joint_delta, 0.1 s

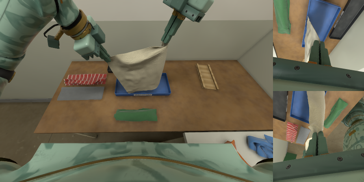R joints 123 35 -94 95 157 -103 -36, 460 -102 375, -8 31 -95, -78 -61 -13, 2. L joints 84 39 -54 122 128 -125 35, 440 116 310, 25 -28 -93, 97 10 23, 2. Torso joints 324. Base. Head 0 58. Camera 141 0 545, 53 0 -85, 0 -100 0

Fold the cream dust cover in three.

R479545513542471571528499 L543500469491535475514498 B500500500 E500500
